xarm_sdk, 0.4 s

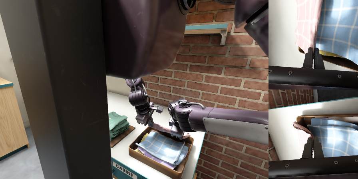R 350 -83 126, 51 2 -86, -86 -1 -51, 3. L 348 74 127, 51 -10 -86, -86 -1 -51, 3. Base. Camera -225 -207 530, 78 54 -32, 57 -82 1
right.set_servo_cartesian([350.1, -82.9, 126.2, -149.4, 0.7, -88.8])
right.set_gripper_position(25)
left.set_servo_cartesian([348.2, 73.9, 127.0, -149.1, -5.2, -92.3])
left.set_gripper_position(24)
base.move(0.0, 0.0, 0.0)

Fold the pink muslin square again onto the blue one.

right.set_servo_cartesian([300.0, -82.3, 93.5, -149.8, 1.2, -88.2])
right.set_gripper_position(27)
left.set_servo_cartesian([296.9, 74.2, 92.9, -149.3, -5.0, -92.5])
left.set_gripper_position(28)
base.move(-0.1, 0.1, 0.0)
